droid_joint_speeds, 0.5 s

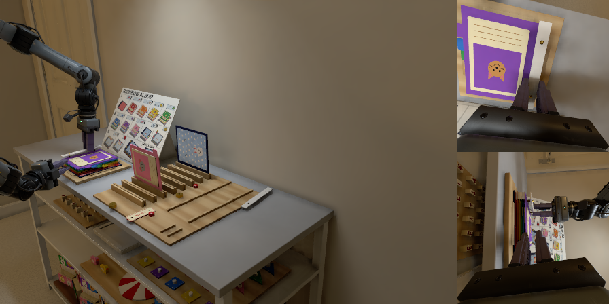R joints -27 5 -28 72 -4 42 71, 283 -11 62, 86 50 -3, -4 13 99, 15. L joints 61 17 -102 69 -65 -14 142, 432 102 68, -10 -1 -99, -1 100 -1, 19. Torso joints 633. Base. Camera -171 -1318 555, 66 67 -34, 71 -71 -1

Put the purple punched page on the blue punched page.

[0.00, 0.00, 0.00, 0.00, 0.00, 0.00, 0.00, 0.84, 0.01, -0.02, -0.06, -0.04, 0.05, 0.04, 0.00, 0.84, 0.000, 0.000, 0.000, 0.000]
